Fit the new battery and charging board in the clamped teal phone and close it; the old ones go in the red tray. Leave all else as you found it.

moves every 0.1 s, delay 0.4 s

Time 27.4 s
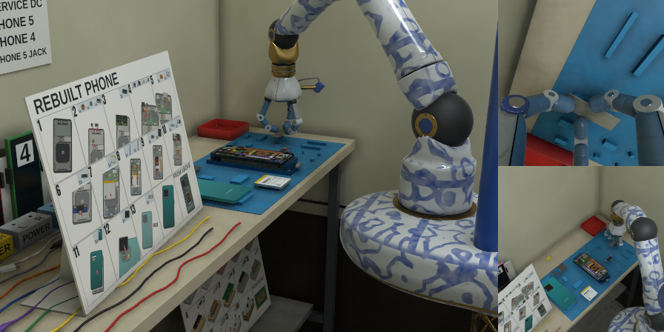C518 R522612673501600508457508410020t500482632i516509632m484509633e556512605

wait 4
Rt500494500i505502500m496503500
hold
hold
Rm498501500
R500496499
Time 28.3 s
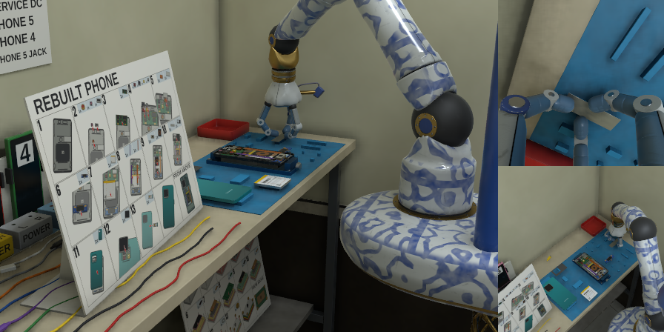C518 R522615674501600509457509410020t500482632i516509632m484509633e555513606

R500490499
R500490500
R500495501
hold
hold
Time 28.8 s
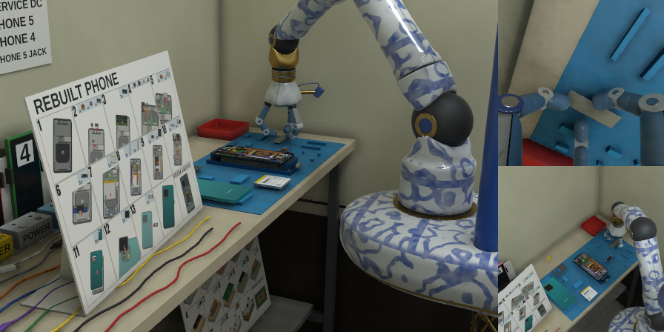C518 R522614674501600509457509410031t500476632i521511632m480512633e556513606

R497495495499501501500t500504500i498499500m502498500
R494490489499503501500t500506500i496498500m504497500
R490488480500504502500
R486490472500506503500t500504500i496498500m505498500
R482492464499508504500t500498500i499500500m501500500
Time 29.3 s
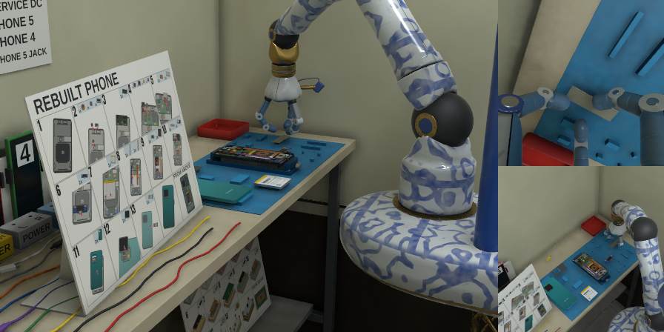C518 R522612674501600509457509410031t500476632i521511632m480512633e556512605

R480494458498509504500t500503498i494497496m507497496
R478496456499509504500t500501500i498499500m501499500
R478497456499509505500t500504498i495497497m506497497
R478498456498509505500t500509495i488493492m512493492
R478499455498509504500t500501500i499500500m501499500
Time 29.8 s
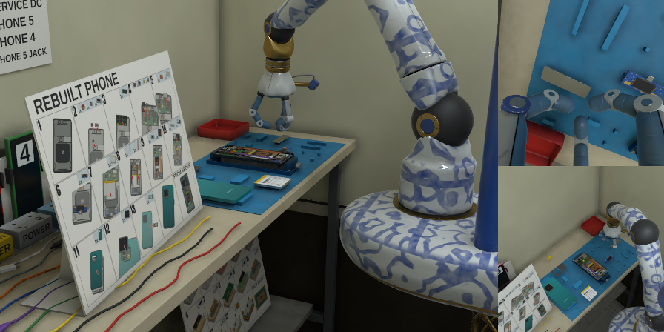C518 R515607662497600509448506415020t500482632i516509632m485509633e558507597

R478500457498509504500t500504498i494497497m505497497
R479500460499509505500t500495504i506504506m492504505
R483502466499508504500i505503504
R487503472499506503500m494504504
R491503481499504502500
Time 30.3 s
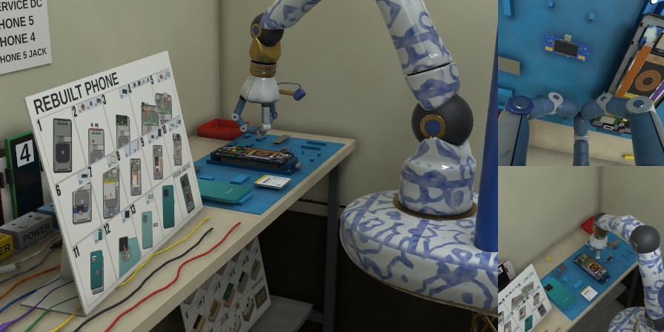C518 R502605638490599508434499425002t500489628i507504627m494504627e560502585

R494503488499502501500
R497502494
R499501498
hold
hold
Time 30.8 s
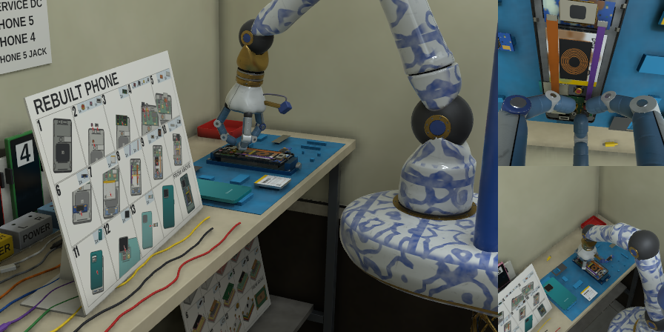C518 R493606621485598509425494434015t500484632i513508632m487508632e560500579

R500504500
R500508500
R500508500e495502499
R501505500e496501498
hold
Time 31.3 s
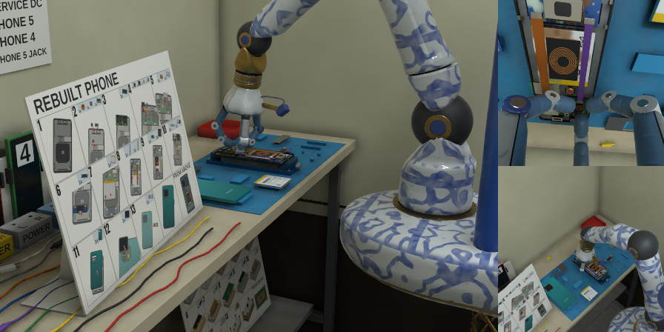C518 R492607620484598508424493435015t500484632i513508632m487508632e559500578

hold
hold
Rt500505500i496498500m504497500
hold
Rt500505500i496497500
Rt500501499i498499499m501499499
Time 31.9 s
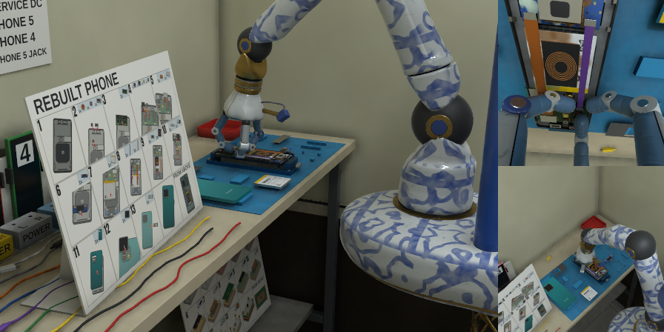C518 R493610620484598508425493435016t500484632i513508632m487508632e558501578

Rt500501499i499499499m501499499
Ri499499499m502499499
hold
R499500500
R499500501499500499500
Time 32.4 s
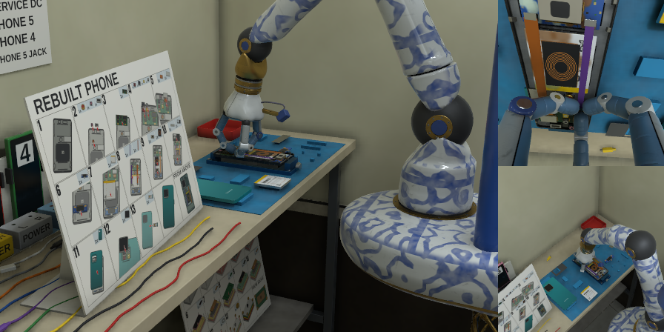C518 R493610620484598508425493435006t500489632i509506632m490506632e558501578

R499499501497500496500
R499499500497500494500
R499499500498500494500t500501500
R500499500498500495500
R500499500498500496500
R500500500498500497500t500500501i500501501m499501502
R500500500499500497500
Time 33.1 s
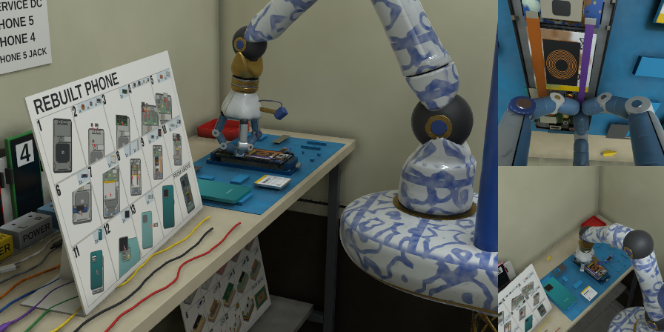C518 R492610620489599505424495435004t500489632i509505632m492505631e555502579

hold
hold
R500500500
Rm498500501
R500500500499500499500
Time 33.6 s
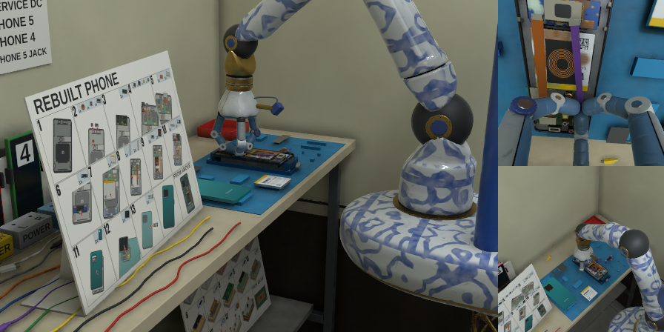C518 R493610620497600502424499435004t500490633i509505632m492505632e552504581

R500501500
R500501501499500498500m498501502
R500500500499500498500m498501502
R500501500499500498500
R500501500501500501500
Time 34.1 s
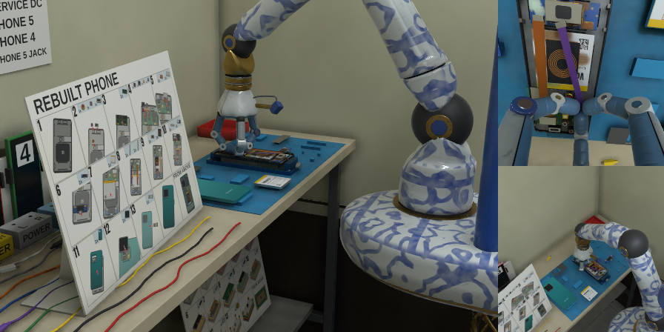C518 R493610619498600501424499435004t500490633i509506632m492505632e552504581

R501501500504500509500m498501502
R502502500505500513500
R502501500504500508500m497501503
hold
hold
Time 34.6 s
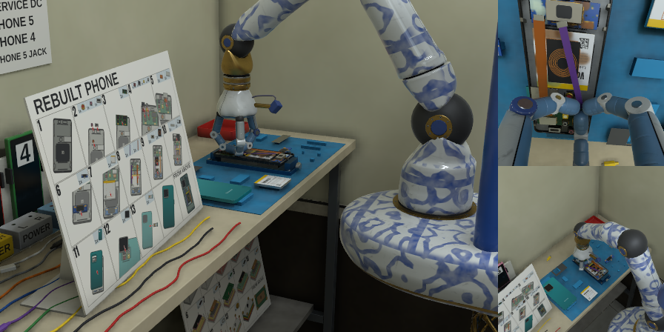C518 R492610620498600502424499435004t500490633i509506632m492505632e551505581

R500501500500500500500
Rt500499500i501500500m497501502
Rt500494500i505502500m492504502
Rm491505502
Rt500496500m491505502
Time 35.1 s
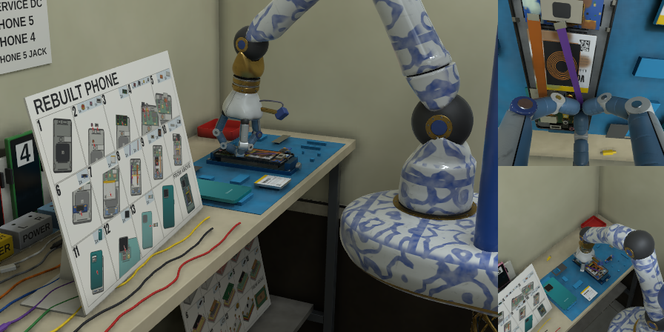C518 R493610620487599506424495435005t500490633i509506632m491505633e556501579

Rm493504502
R502500500499504501500
R506499498499509502500
R506499498500509502500
Rm500500501
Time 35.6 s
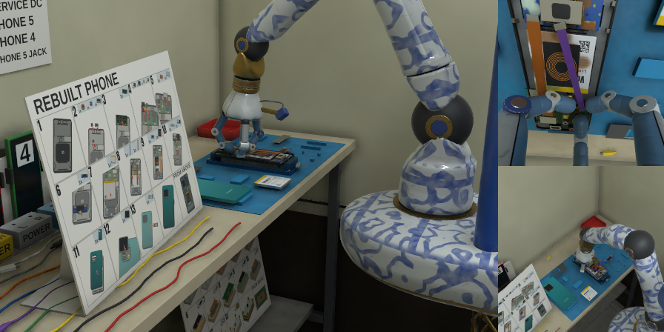C518 R493610619487599506424494435016t500484633i513507632m485508632e556501579

Rm502499500
Rm504498499
Rm504498499
R500497500499498500500
R500493500499496499500
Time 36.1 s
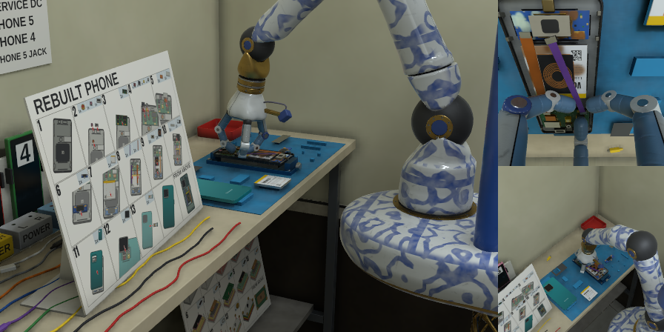C518 R494610619485599507418492443019t500484633i514508633m482510634e559500578

R500493500499492498500
R499496500498487498500
R499498501497485498500
R499498501498485498500
R499499500499489499500
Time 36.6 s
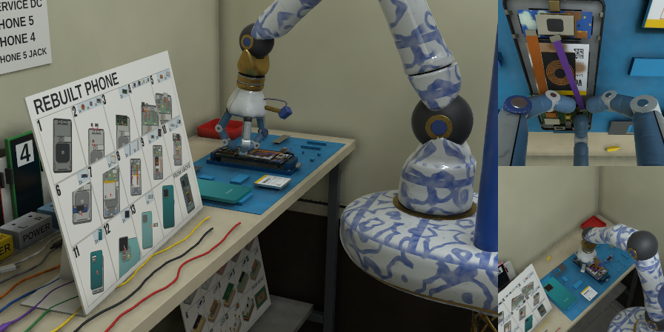C518 R495608619486599506421492439016t500484633i514508633m486508633e559500578

R500500500
hold
hold
R500504500
R501507500
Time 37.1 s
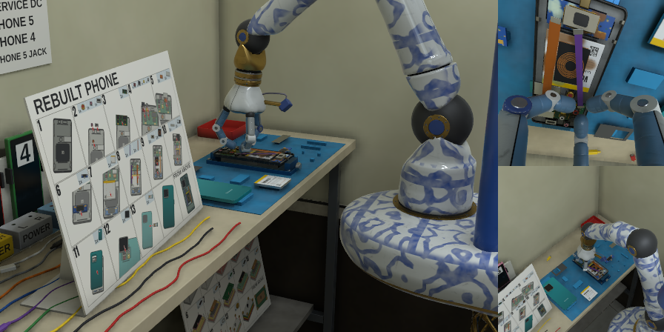C518 R494607619488599500437492423016t500484633i514508633m486508633e558501581

R501507500
R500504500
R500502500
hold
hold
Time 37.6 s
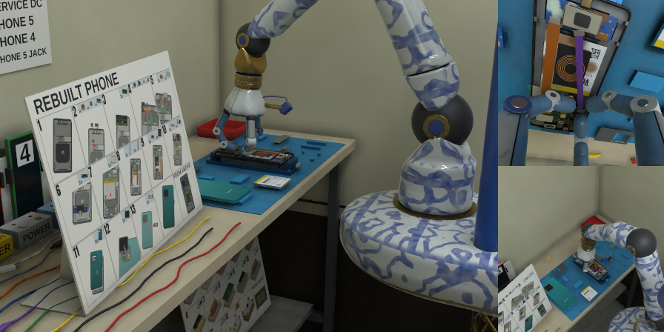C518 R494609619488599500437492423016t500484633i514508633m486508633e558501581

hold
hold
hold
R501501500
Rm501499500
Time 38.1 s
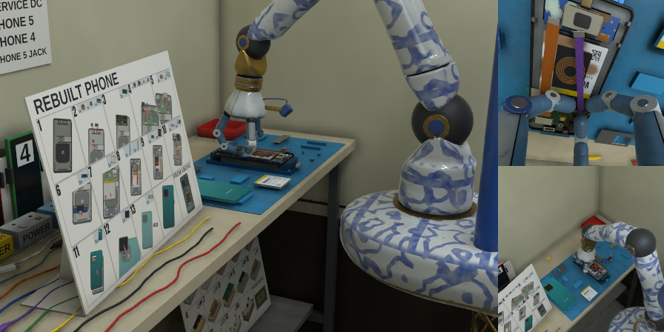C518 R494610619488599500437492423016t500484633i514508633m486508633e557502581

R500500500
hold
Rt500502500i498499500m502498500
Rt500505500i496498500m504497500
Ri496498500m504498500
Rt500501499i499500499m501500499
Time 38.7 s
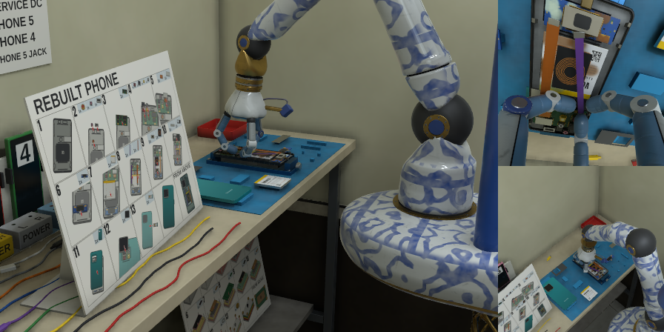C518 R495610619488599500437492423015t500484633i514508633m487508633e557502581

Rt500501499i498499499m502499499
Rt500501499i498499499m502499499
hold
Rt500501501i499500501m500500501
Rt500501500i499500500m501500500
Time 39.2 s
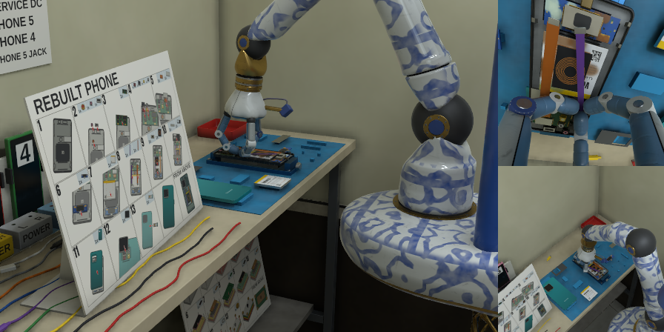C518 R495610619488599500437492423007t500488632i511506632m490506632e557502581

Ri499499500
hold
R500498500t500500501i500500501m499500501
R500496500m499500501
R500492500
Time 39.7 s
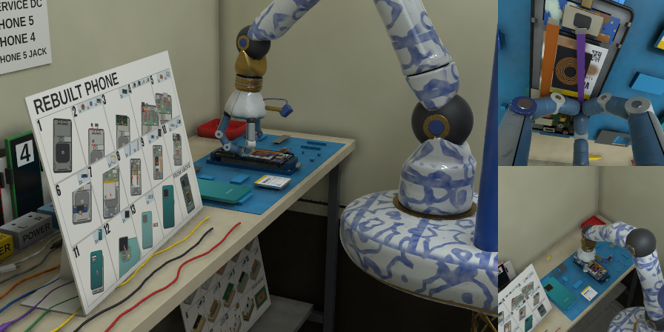C518 R495610619488599500437492423004t500490632i509505632m492505632e557502581

R500490500
hold
R500498500
hold
hold
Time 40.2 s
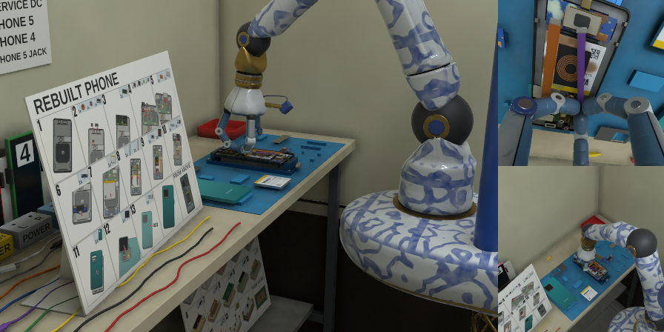C518 R495608619488599500437492423004t500490633i509505633m492505632e558501581

hold
R502495505500501499500
R505490512500503499500
R510491522500505499500
R515496532500508499500
R519502540500510498500
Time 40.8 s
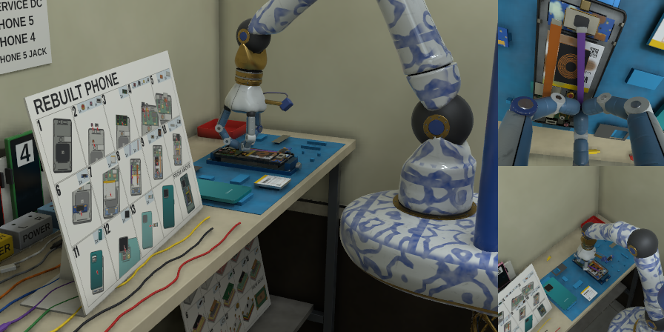C518 R495607619489599500436492423004t500490633i509505633m492505632e559501581

R521508544501511498500
R519516541501510498500
R516522533501509498500
R510523522501506499500
R505522511
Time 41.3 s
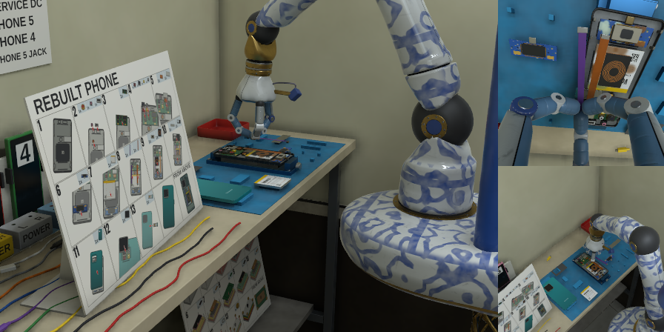C518 R502605635491600501427494432004t500490633i509505633m492505632e559501584

R502516504501501500500
R501510501
hold
R500503499
Ri500499500
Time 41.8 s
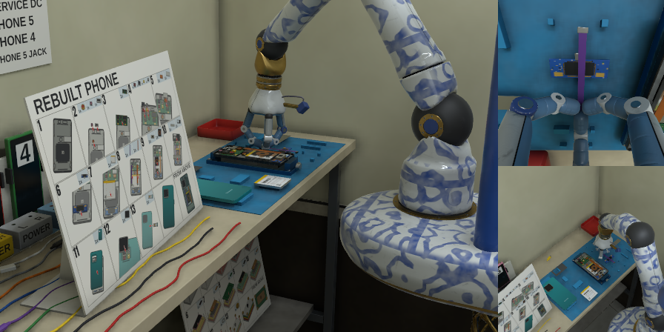C518 R509616647494600502420496441004t500490633i509505633m491505632e555507593

hold
R500500500
hold
hold
Ri501498500
R500500500
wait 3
Ri501499501
Rt500495500i505501501m496503500
Rt500494500i506502501
Ri506502500
Rt500498500i502502500m498501500
R500498500i500501500
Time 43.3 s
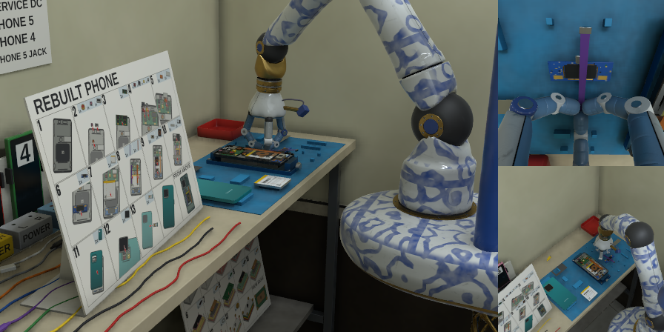C518 R509617648494600503419497441004t500490633i509505632m491505633e554507594

R500496499t500501500i499500500
R500494499
R500492500
R500494500
R500497500
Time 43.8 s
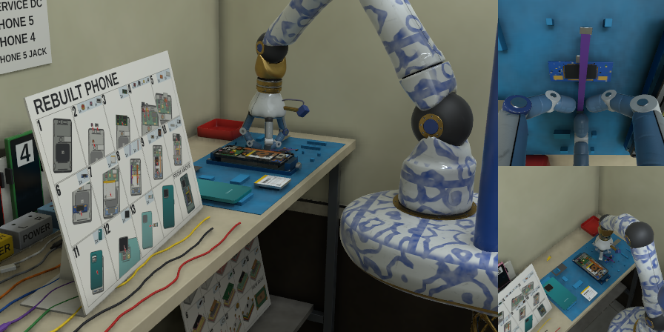C518 R509617648494600503419497441015t500484633i514507633m487508633e554507594

hold
hold
R500499500t500501500i499500500
R498493498500497499500t500505500i495498500m504497500
R496487496500494499500
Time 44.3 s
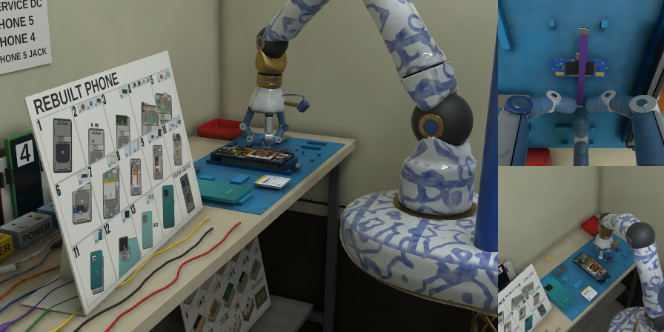C518 R509614647493600503419497441014t500485633i514507633m487508633e555506593

R493486492500489499500t500505500i495497500m504497500
R491488489500485499500t500505500i495497500m505498500
R489491488500483499500t500505500i495497500m505498500
R489494488500482499500t500505500i495497500m505498500
R490495488500482499500t500502498i497498497m502498498
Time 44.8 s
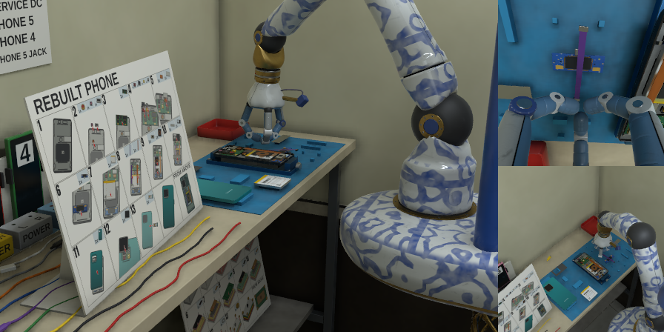C518 R508610646494600503423497436006t500489633i510506633m490505633e556505592

R489496488500483499500t500504497i495497496m504497497
R489497488500483499500i495497496m505497496
R489499488500483499500m505497497
R490500488499483499500
R489500487499482498500
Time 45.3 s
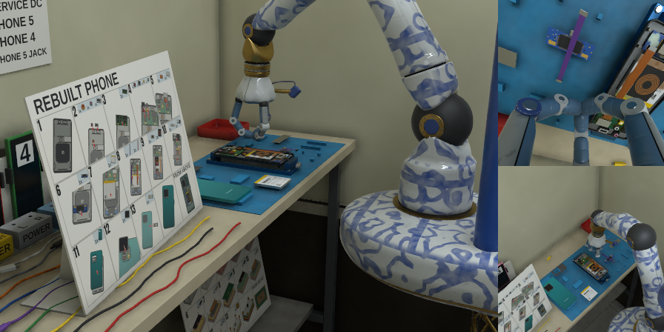C518 R502606640496600501447499415000t500493634i507504634m493504634e556504590

R489500488500482498500
R489501488500483499500
R490503487500483499500
R490504488500483499500
R492506491500487500500
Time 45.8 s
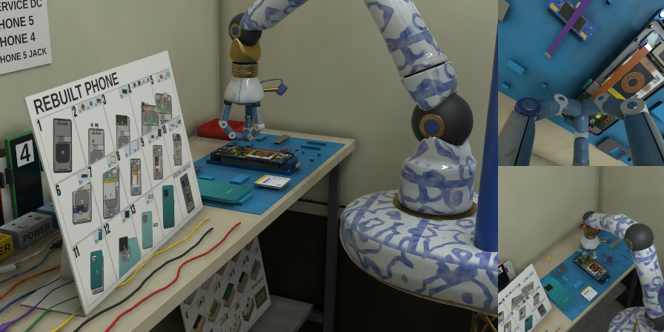C518 R496606633499600500478500402000t500493633i506504634m493504634e554505590

R495508495500492500500
R498508497500496500500
R499506499
R500504500t500503498
R500506500t500510493i487493489m513492490
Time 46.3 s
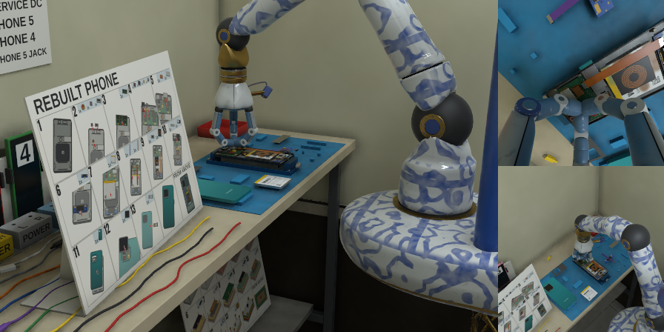C518 R491608628500600500506500400000t500493633i506504634m493504634e552507590

R500507500t500516487i480489480m520488481
R500507500t500520484i476486474m524486475
Ri476486476m522487477
Rt500518486i477486477
R500504500
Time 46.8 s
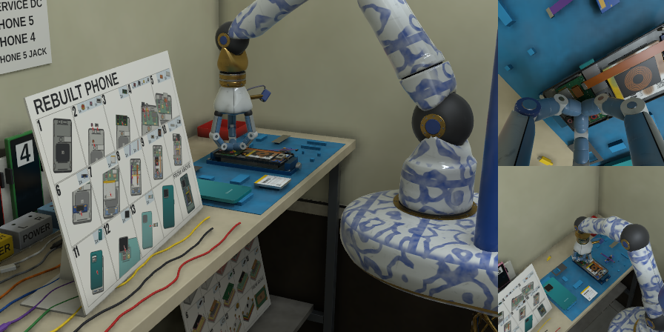C518 R490610627500600500508500400000t500494632i506503633m494504632e551507590

R500501500
R500498500
R500494500
R500494500i477486476
hold
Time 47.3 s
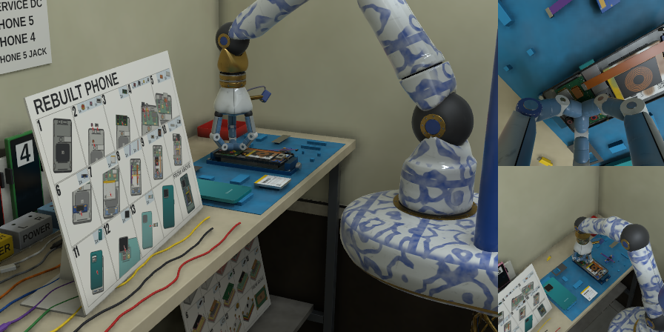C518 R490610627500600500508500400000t500495632i505504632m495504632e551507590

hold
hold
R501498501500506500500t500515487i479487479m520488480
R502496501500512501500t500505493i490493489m510494490
R503497501500515501500t500493499i503502498m496502498
R504498502500517501500t500488501i509506500m491505501
